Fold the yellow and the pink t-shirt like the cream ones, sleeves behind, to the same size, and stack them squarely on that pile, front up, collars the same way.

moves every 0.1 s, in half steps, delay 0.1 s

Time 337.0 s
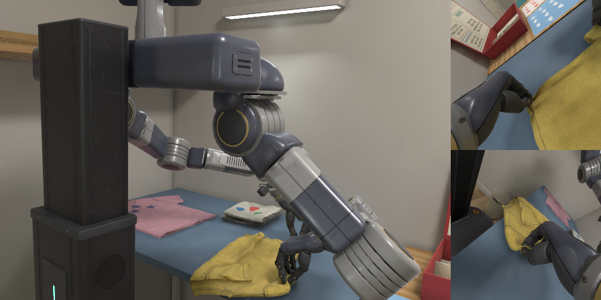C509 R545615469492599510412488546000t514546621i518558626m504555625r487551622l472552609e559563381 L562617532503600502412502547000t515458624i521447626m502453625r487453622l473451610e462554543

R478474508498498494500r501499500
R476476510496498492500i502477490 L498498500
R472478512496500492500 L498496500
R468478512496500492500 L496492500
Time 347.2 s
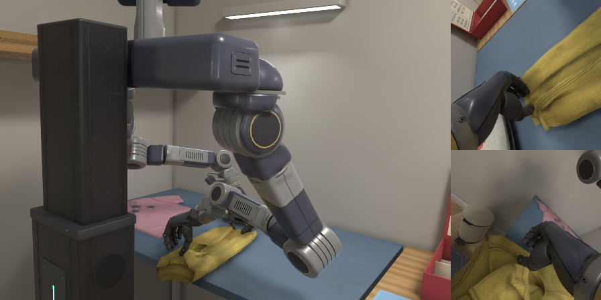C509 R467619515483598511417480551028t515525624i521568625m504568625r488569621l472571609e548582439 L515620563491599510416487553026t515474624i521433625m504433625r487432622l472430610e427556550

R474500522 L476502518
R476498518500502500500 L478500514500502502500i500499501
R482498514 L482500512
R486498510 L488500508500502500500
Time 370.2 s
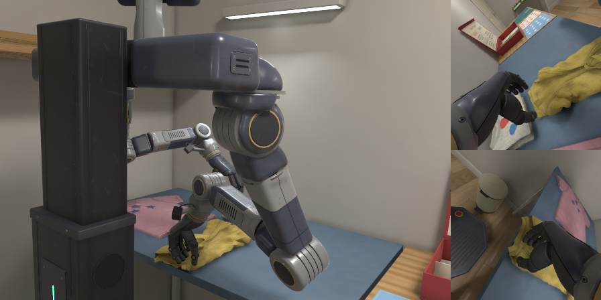C509 R479620497520598499421517558036t515521624i521572625m504572625r488573621l472575609e542587431 L506594570507600495420508560056t515489624i521418625m504418626r487417622l472416609e419554551

L524512454500524500500e526496506
L524512456500522500500
Ri501500501 L524514454500522500500
L524518452502522502500
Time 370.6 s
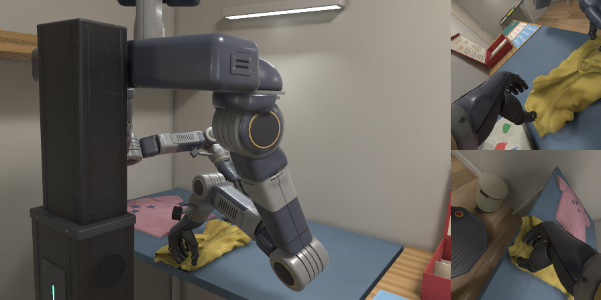C509 R479620497520598499421517558036t515521624i521572625m504572625r488573621l472575609e542587431 L511598560506600494432508573056t515489624i521418625m504418626r487417622l472416609e425554551

L524518454502522502500
Ri500501500 L522518454500520500500
L520518458500518500500
L518516464500518500500
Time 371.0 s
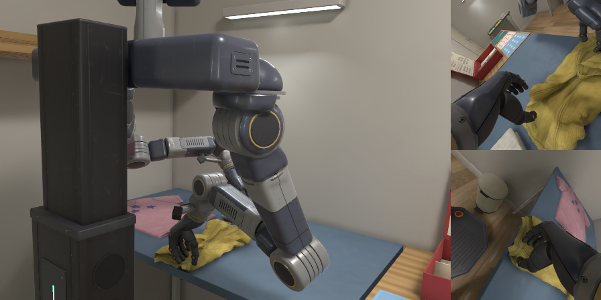C509 R479620497520598499421517558036t515521624i521572625m504573625r488573621l472575609e542587431 L516602550504600494445507583056t515489624i521418625m504418626r487417622l472416609e432556550

L514514470500514500500
L510510478502510500500e514496500
L504504486502506500500
L502500494
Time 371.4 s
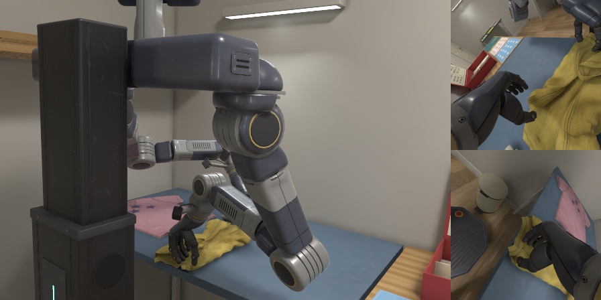C509 R479620497520598499420517558036t515521624i521572625m504573625r488573621l472575609e542587431 L519604546503600495452506587056t515489624i521418625m504418626r487417622l472416609e435556550

hold
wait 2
Rm500501501 L500504498
L500512498
L498518498
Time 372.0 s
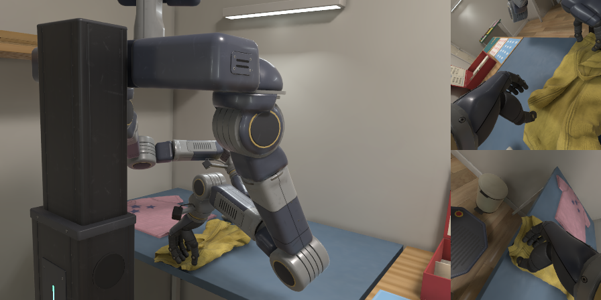C509 R479620497520598499421517558036t515521624i521572625m504573625r488573621l472575609e542587431 L519605546503600494452507587056t515489624i521418625m504418626r487417622l472416609e436556550

L498522496
L498524498
L500524498
Ri499501500m500501500 L500524498498500500500
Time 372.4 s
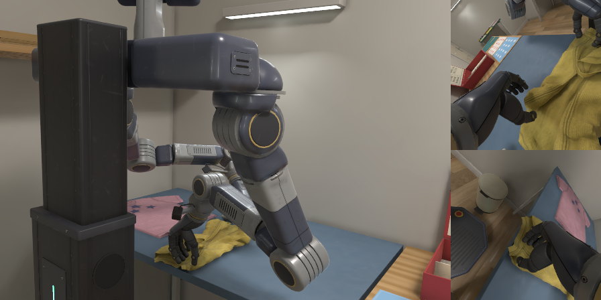C509 R479620497520598499420517558036t515521624i521572625m504572625r488573621l472575609e542587431 L519610545503600494452506587056t515489624i521418625m504418626r487417622l472416609e436558548

L500522496
L500518498
Ri500502500 L500514498
Rm500501501 L500508498
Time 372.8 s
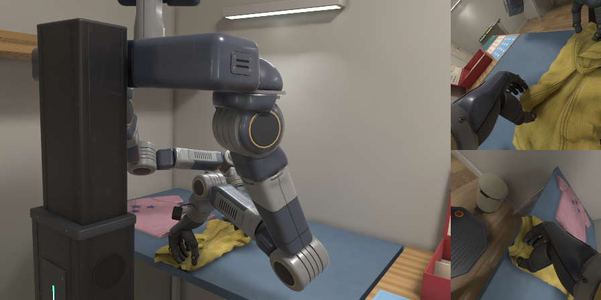C509 R479620497520598499420517558036t515521624i520572625m504572625r488573621l472575609e542587431 L519615545503600493452507587056t515489624i521418625m504418626r487417622l472416609e437560547

hold
Ri501501501
Lt500497500i500503500m500503500r500503500l500503500
Lt501493500m500502500r500506500l500506500
Lt500497500i500503500m500503500r500503500l500502500
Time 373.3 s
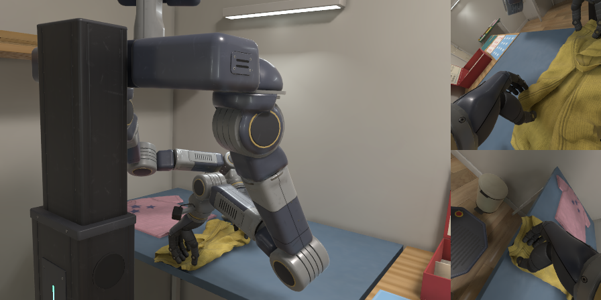C509 R479620497520598499421517558036t515521624i521572626m504572625r488573621l472575609e542587431 L519616545503600493452507587051t515486624i521420625m504419626r487420622l472419609e437560547

Lt500494500i500503500r500505500l500504500
Lt500499500i500503500m500503500r500501500l500501500
Lt500496500m500502500r500504500l500504500
Ri501502500 Lt500499500i500503500m500504500r500502500l500502500
Lt500495500m500502500r500505500l500504500
Lt501488498i500507499m500504499r500504500l500504500
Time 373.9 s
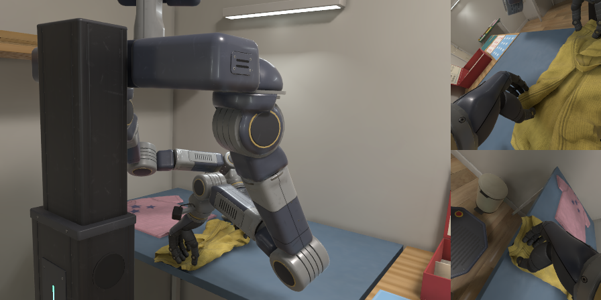C509 R479620497520598499421517558036t515521624i521572626m504572625r488573621l472575609e542587431 L519616545503600493452507587042t515481625i521424625m504424626r487425622l472423609e437560547

Lt500498500i500502500m500501500r500504500l500504500
Ri500502500 Lt501490498i500506499m500505499r500504500l500504500
Lt501485496i500509499m500507499r500504500l501504500
Rm501501501 Lt501483495i500510498
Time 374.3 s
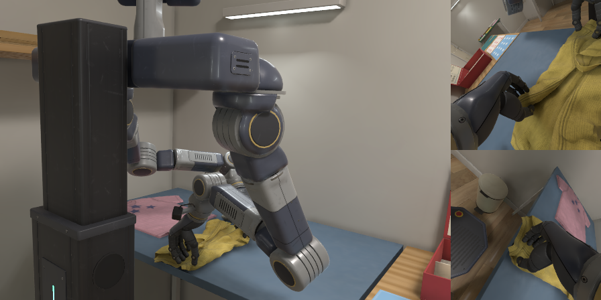C509 R479620497520598499421517558036t515521624i521572625m504572625r488573621l472575609e542587431 L519616545503600493452507587029t516472623i521430625m504427625r487430622l472428609e437560547

Lt500489497i500507499m500505499r500503500l500504500
Lt500497500m500504500r500504500l500504500
Lt500502501r500504500l500504500
Lt500501501i500502500m500503500r500504500l500503500
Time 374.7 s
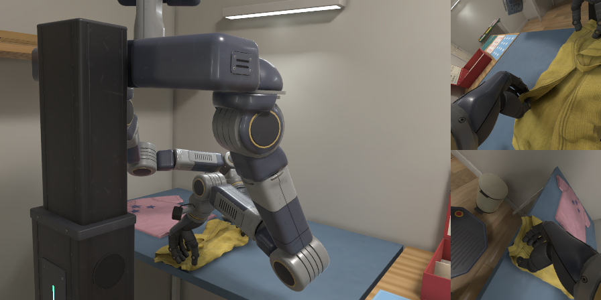C509 R479620497520598499421517558036t515521624i521573625m504572625r488573621l472575609e542587431 L519616545503600493452507587007t516459620i521438624m504434624r487435622l472433609e437560547

Lt500499500i500503500m500503500r500503500l500503500
Ri500501500m500502500 Lt500496499i500504499r500503500l500503500
Lt501491497i500506499m500504499
Lt501488496i500507498m500505499r500502500l500502500
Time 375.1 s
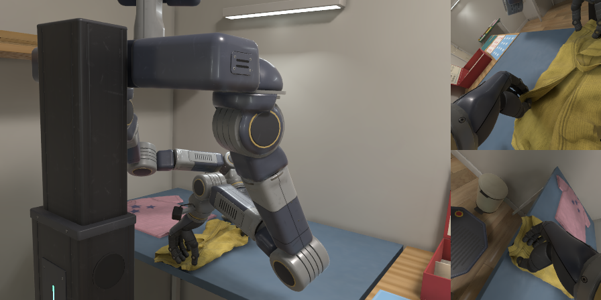C509 R479620497520598499421517558036t515521624i521573625m504572625r488573621l472575609e542587431 L519616545503600493452507587004t516458620i521441623m504437624r487439622l472437609e437560547

Ri500501501m499502501 Lt502485494i499509497m500506498r500502500l500502500
Lt502482492i499512496m500506498r500503500l500502500
Lt502481490i499514495m500506498l500503500
Rm500501501 Lt503480489i500516494m501506498r500502500
Ri500501500 Lt503479489i500517494m501507498r500502500l500502500
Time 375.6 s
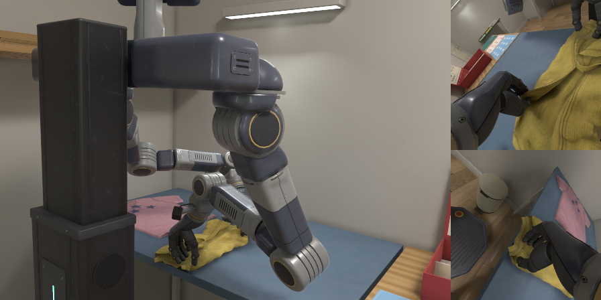C509 R479620497520598499420517558036t515521624i521572626m504572625r488573621l472575609e542587431 L519616545503600493452507587000t517454620i521440624m504441624r487443622l472441609e437560547

Lt503479489l500502500
Lt503479489i498518493m500508497r500502500
Lt503479489i498519493m500508497r500502500l500502500
hold
Lt503478488r500502500
Li497520492m500508497l500502500
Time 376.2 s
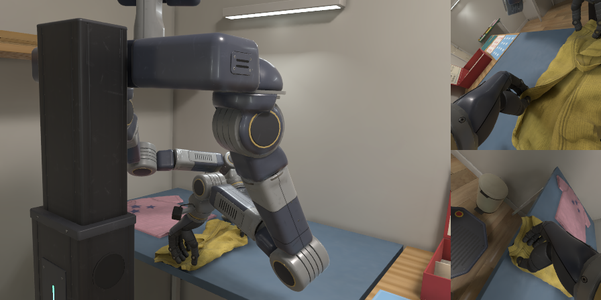C509 R479620497520598499420517558036t515521624i521572625m504572625r488573621l472575609e542587431 L519616545503600493452507587000t517453620i523441625m504443624r487446622l472443609e437560547

Lt503478488r500502500
Rm501502501 Lm501509497
Lt504477488
Li499521491m501509496l500501500
hold
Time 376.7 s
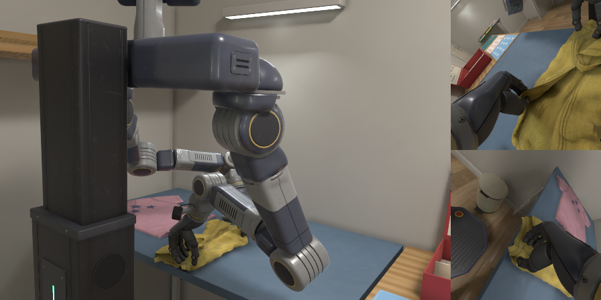C509 R479620497520598499420517558036t515521624i521572625m504572625r488573621l472575609e542587431 L519616545503600493452507587000t515452620i520440626m504443625r487447622l472445609e437560547

Lt504477487i500522491r500501500
Rm500502501
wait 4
L498492498500498500500
L498486500498496498500
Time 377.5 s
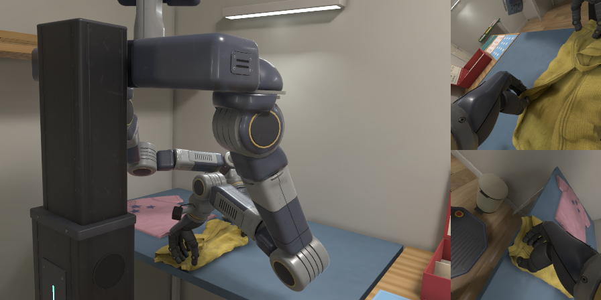C509 R479620497520598499420517558036t515521624i521572625m504572625r488573621l472575609e542587431 L519616545503600493452507587000t514452620i519440626m503443625r487448622l472446609e436560547

Ri500500501 L498480502496494496500e488494506
L496474502496492496500
Rm500502501 L496472504496492498500
Ri500501500 L496472506494492498500
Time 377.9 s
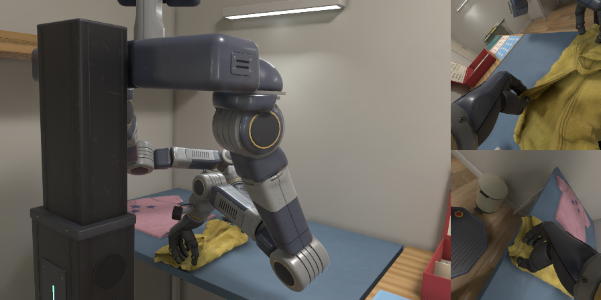C509 R479619497520598499420517558036t515521624i521572626m504572626r488573621l472575609e542587431 L518611546506599491448511584000t514452620i519440626m503443625r487448622l472446609e433559548

L496476506494490496500
Ri500501499m499502500 L496478506496490496500
L494478506496490496500
L494480506494488496500
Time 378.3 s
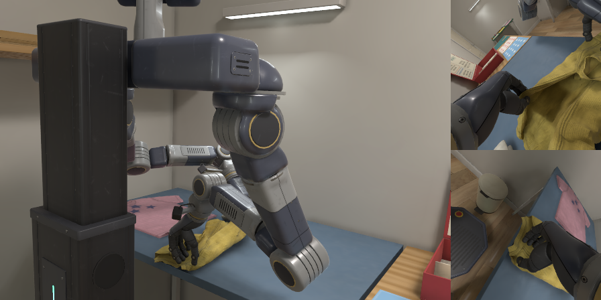C509 R479620497520598499420517558036t515521624i521572625m504572625r488573621l472575609e542587431 L518606547510599488442516580000t514452620i519440626m503443625r487448622l472446609e430560548

Rm500502501 L494482508494488496500
L494482508494490496500
L494484508496490496500
Ri501500500 L494488506496490496500
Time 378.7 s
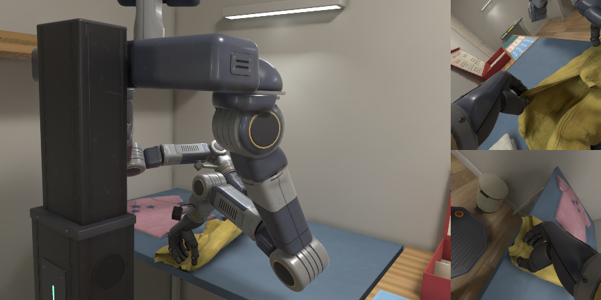C509 R479620497520598499420517558036t515521624i521572625m503572625r488573621l472575609e542587431 L516602549514598484436521574000t514452620i519440626m503443625r487448622l472446609e426561547

Rm501502501 L496490506496492496500
Ri501500501 L498492504498494498500m501510495
L500496502
hold
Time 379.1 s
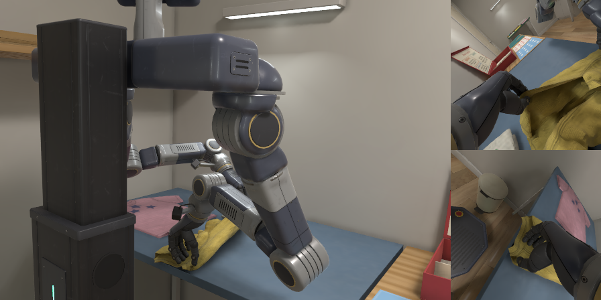C509 R479620497520598499421517558036t515521624i522572625m504572625r488573621l472575609e542587431 L516600551517597483432524570000t514452620i519440626m503443625r487448622l472446609e424562546

Ri500501500
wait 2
Ri499501500m500502501
hold
L498498498
L496496498498498498500
L492492498498496496500
L488488500496492496500
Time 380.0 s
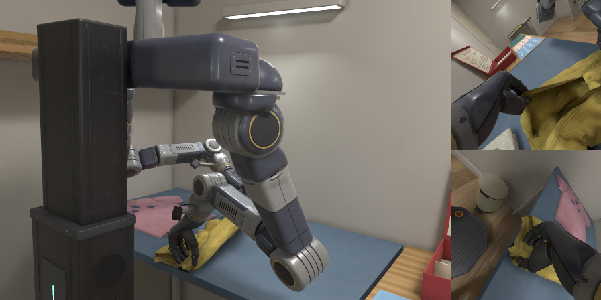C509 R479620497520598499421517558036t515521624i521572625m504572625r488573621l472575609e542587431 L515600551518597482432525569000t514452620i519440626m503443625r487448622l472446609e422563546

L486486500496492496500
L486486500496492496500e476504492
L486486500494492494500e476504492
L484486498494492494500
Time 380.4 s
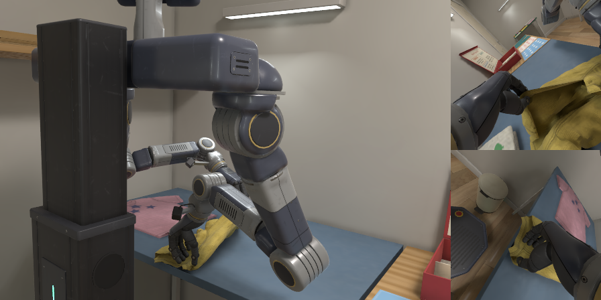C509 R479620497520598499421517558036t515521624i521572625m504572625r488573621l472575609e542587431 L512597551522596481429530564000t514452620i519440626m503443625r487448622l472446609e417564544

Ri501501501 L484486498496490496500
L484486500496490496500
L486486500494492494500
L488488500496494496500
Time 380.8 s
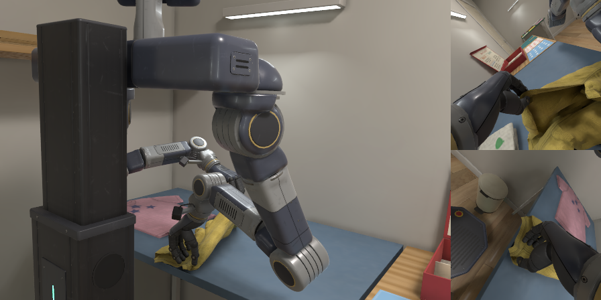C509 R479619497520598499421517558036t515521624i521572626m504573625r488573621l472575609e542587431 L509594551528594479426535557000t514452620i519440626m503443625r487448622l472446609e412567540

Ri500502500m500502501 L492492500498496498500
L496494498498498498500
hold
hold
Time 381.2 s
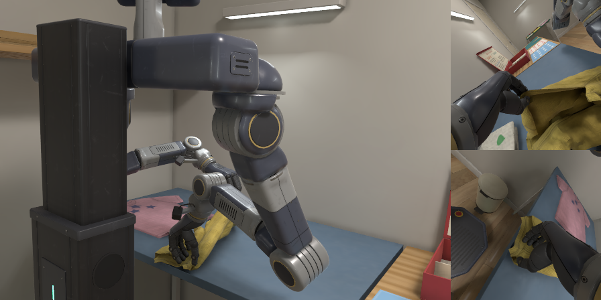C509 R479620497520598499421517558036t515521624i521572626m504572625r488573621l472575609e542587431 L507593551530593478425538555000t514452620i519440626m503443625r487448622l472446609e411568539

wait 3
Ri501502500
R500496498500500500500t500493500i501509500m500509501r500506500l500506500
R502488496500500502500i501511500m500511501r500507500
R506482496500502504500i500507500m500511500l500506500
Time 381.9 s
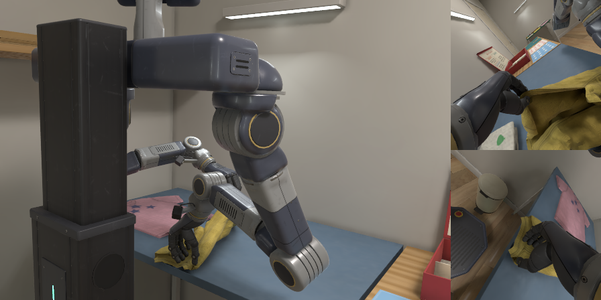C509 R480618497519598499420516559050t515516624i522581626m504581626r488578621l472580609e542587431 L507593551530593478425538555000t514452620i519440626m503443625r487448622l472446609e411568539

R508472498500502506500i499501500m500502499
R508466496502502508500i499498500m500497499
R510464494502504510500
R516466496504506512500
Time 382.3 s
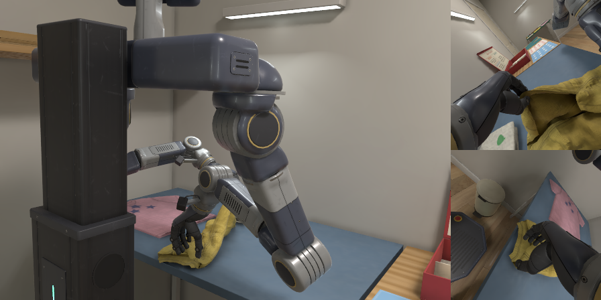C509 R481611497513599499421511560051t515514624i521580626m504580625r488580621l472582609e543587430 L507593551530593478425538555000t514452620i519440626m503443625r487448622l472446609e411568539

R526470496506506512500
R538472496506506512500
R550474498508506514500
R558478500508508514500
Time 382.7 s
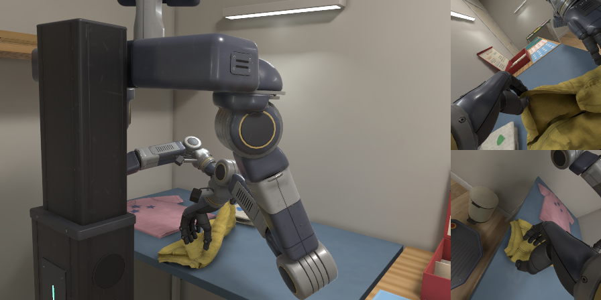C509 R489605497503600504424499564051t515514624i521580626m504580625r488580621l472582609e545587420 L507593551530593478425538555000t514452620i519440626m503443625r487448622l472446609e411568539

R564480504506508514500
R564482508506506512500
R562486512508506512500
R558490516508508514500
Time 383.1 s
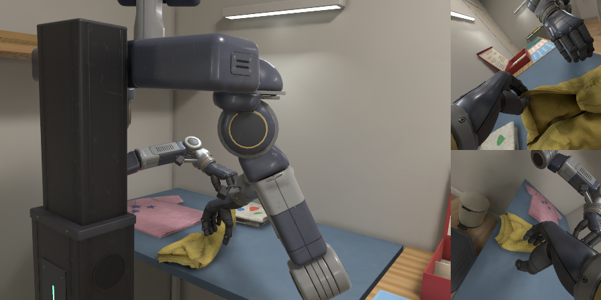C509 R504601500491599511429486569051t515514624i521580626m504580625r488580621l472582609e548585412 L508593551530593478425538555000t514452620i519440626m503443625r487448622l472446609e411568539

R550494522508508514500
R540496528508506512500
R534500532510506508500
R530502534510506508500
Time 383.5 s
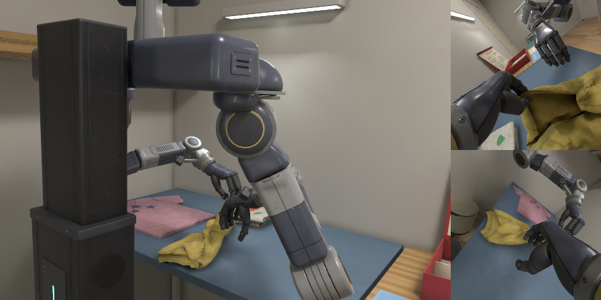C509 R512600506484597517433477571051t515514624i521580626m504580625r488580621l472582609e547585410 L508593551530593478425538555000t514452620i519440626m503443625r487448622l472446609e411568539

R528502534510506508500
R530502534510508508500
R530502536510508508500
R530504538512506508500
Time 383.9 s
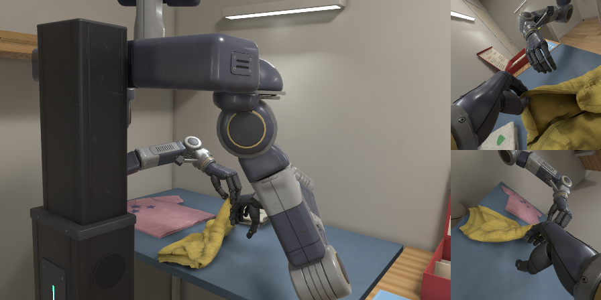C509 R519601515479594525439467572051t515514624i521580626m504580625r488580621l472582609e547585412 L508593551530593478425538555000t514452620i519440626m503443625r487448622l472446609e411568539

R532506540512506508500
R532508540510506508500
R530510540510506506500
R530512540510508506500e512494520
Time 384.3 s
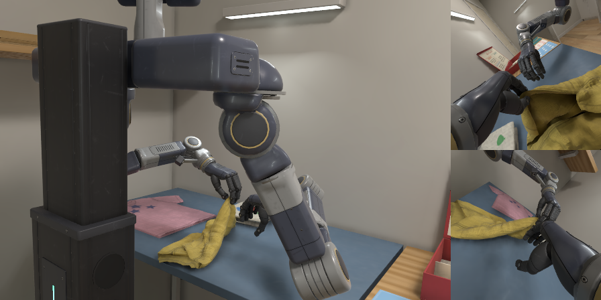C509 R526603526474590534445457572051t515514624i521580626m504580625r488580621l472582609e549585416 L508593551530593478425538555000t514452620i519440626m503443625r487448622l472446609e411568539

R528512540510508508500
R526512538510506506500
R522512532508504504500
R518510526506504504500
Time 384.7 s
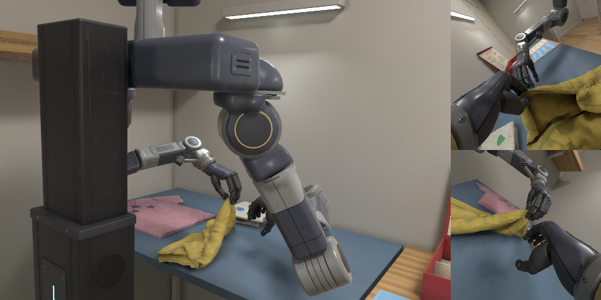C509 R531605534472587540450451571051t515514624i521580626m504580625r488580621l472582609e550584421 L508593551530593478425538555000t514452620i519440626m503443625r487448622l472446609e411568539

R512508518506504504500
R508504512
R502502504
hold
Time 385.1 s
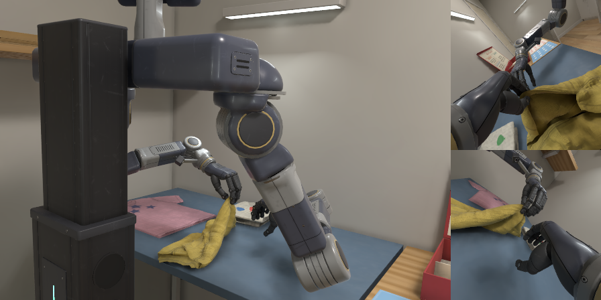C509 R533606537471585543452448570051t515514624i521580626m504580625r488580621l472582609e550584423 L507593551530593478425538555000t514452620i519440626m503443625r487448622l472446609e411568539

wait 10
R500498498
R504496496 L502500496502500502500
R510496494498500498500 L506502494504502504500
R518494494496500498500 L510506490506504506500
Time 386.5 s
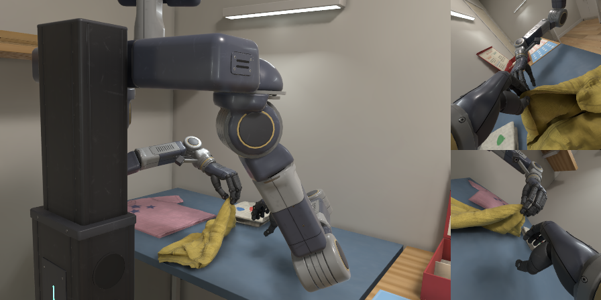C509 R534606537471586543452448571051t515514624i521580626m504580625r488580621l472582609e551584423 L508593551529593478425536555000t514452620i519440626m503443625r487448622l472446609e412567540

R524492492496500498500 L512508488508504508500
R528490490496500496500 L514510486508506510500
R528490490494500496500 L514512486508506510500
R528490490494500496500 L516512484510506510500
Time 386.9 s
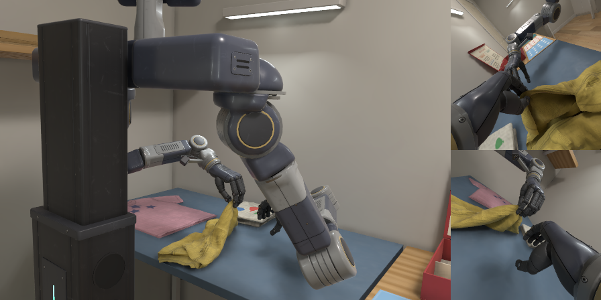C509 R540605535473588540451452572051t515514624i521580626m504580625r488580621l472582609e554581423 L511595549522596483425528560000t514452620i519440626m503443625r487448622l472446609e415565542

R528490490496500496500e524484500 L516514486510506510500
R526490492496500496500 L514516484510508510500
R526490492494500496500 L514518484510506510500
R528490490494500498500 L514520482508506510500
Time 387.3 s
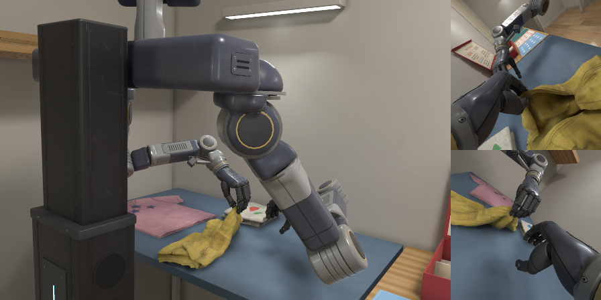C509 R546603534476590536449456574051t515514624i521580626m504580625r488580621l472582609e559578423 L514599546514598489427517566000t514452620i519440626m503443625r487448622l472446609e420563545

R528490490496500498500 L514520480508508510500
R526490490496500496500 L512520482510506510500
R524492492496500496500 L512520482510506508500e520488508
R520492494496500498500 L510518484506504506500
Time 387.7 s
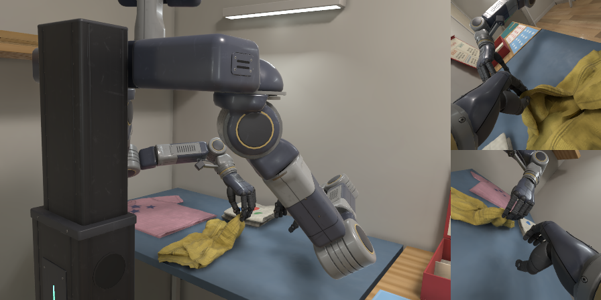C509 R552601532478592533448460576051t515514624i521580626m504580625r488580621l472582609e562575423 L517604543505600495429507570000t514452620i519440626m503443625r487448622l472446609e425561547

R512494494496500498500 L506512490504502504500
R504496496 L500506494502502502500
hold
hold
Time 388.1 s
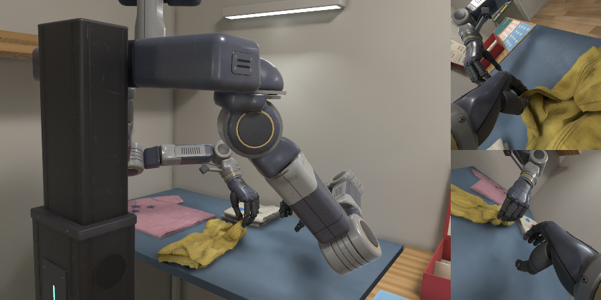C509 R555600531479593531448463577051t515514624i521580626m504580625r488580621l472582609e563574423 L518607541502600498430503572000t514452620i519440626m503443625r487448622l472446609e426561547

hold
hold
hold
R498500500
L498498500
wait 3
L502504496502500500500
L504508494504502502500
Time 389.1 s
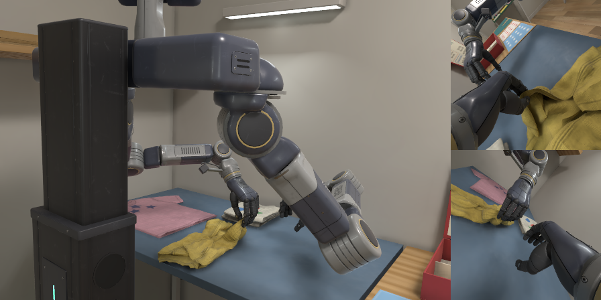C509 R555600531479593531448463577051t515514624i521580626m504580625r488580621l472582609e563574424 L518607541502600498430503572000t514452620i519440626m503443625r487448622l472446609e426561547

L506510492504502504500
L508512490506502504500
L508514490506502504500
L508514488506502504500
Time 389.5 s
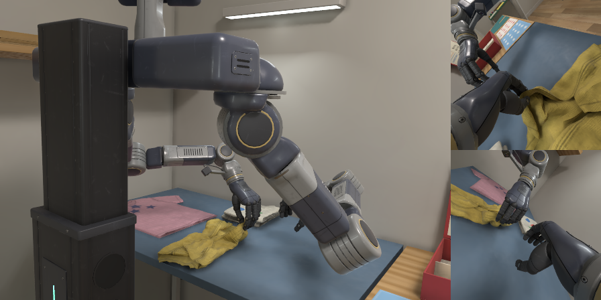C509 R555600531479593531448463577051t515514624i521580626m504580625r488580621l472582609e563574424 L520609540500600501431499573000t514452620i519440626m503443625r487448622l472446609e429561547

L508516490506502506500
L508516490504502506500
L508514488504502504500
L508514490506502504500
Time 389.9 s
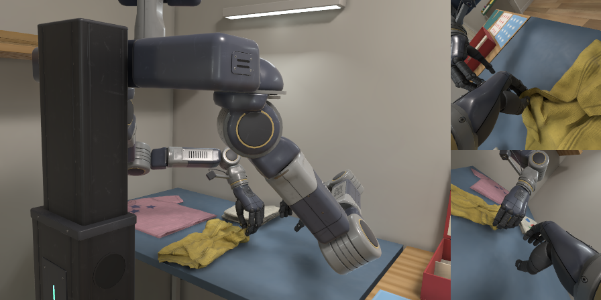C509 R555600531479593531448463577051t515514624i521580626m504580625r488580621l472582609e563574424 L522613538495600505433493574000t514452620i519440626m503443625r487448622l472446609e433560547

L506512492
L504508492504500502500
Lt503485493i501517494m501507497r500498500l500498500
Lt502501500i502507497m501501499r500494500l500494500
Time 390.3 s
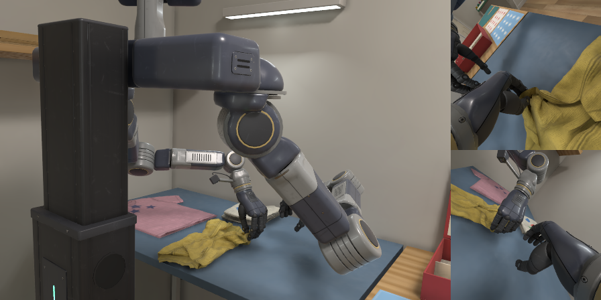C509 R555600531479593531448463577051t515514624i521580626m504580625r488580621l472582609e563574424 L523616536493599508433489574000t514452620i519440626m503443625r487448622l472446609e435560547

Lt500513504i502501499m500497500r500492500
Lt500515504i500499499m500496500r500493500l500493500
Lt499515504i500498500
Lt500509501i500496500m500496500r500496500l501495500
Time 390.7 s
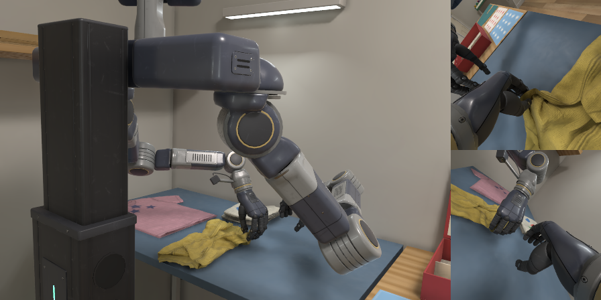C509 R555600531479593531448463577051t515514624i521580626m504580625r488580621l472582609e563574424 L523616537493599508433489574011t515466624i521440625m504440625r487440622l472438609e435560547

Lt500504500i500497500m500497500r500496500l501496500
hold
Ll500499500
Lt500503500i500496500m500497500r500497500l500497500
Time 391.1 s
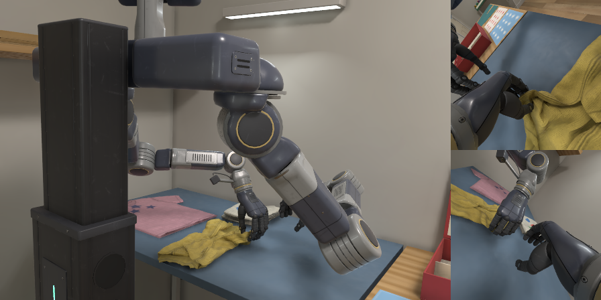C509 R555600531479593531448463577051t515514624i521580626m504580625r488580621l472582609e563574424 L523616537493599508433489574018t515470624i521437625m504437625r487436622l473434609e435560547

Lr500497500
hold
hold
Lt500503500i500497500m500497500r500497500l500496500
Lr500497500
